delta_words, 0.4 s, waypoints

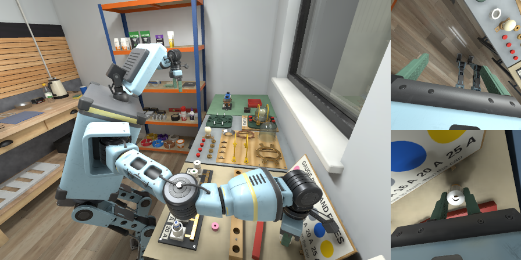R 253 569 331, 0 100 0, -50 0 -86, 33. L -137 305 1190, 0 100 0, 37 0 -93, 110. Base. Camera 1461, -3 47 88, 100 6 0

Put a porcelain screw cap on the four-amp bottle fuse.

R left 61 up 41 away 18 ccw 8 close 32 L right 0 B500500500
